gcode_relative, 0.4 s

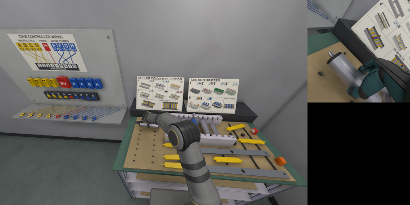R 580 235 72, 0 0 -100, 100 -5 0, 36, tips 13 15 105, 17 63 105, 3 64 105. Base. Camera 27 165 715, 80 5 -60, 6 -100 0

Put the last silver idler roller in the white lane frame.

G91 G1 X0.1 Y-81.5 Z39.1 A0.1 B-0.2 C-13.3 S21.5
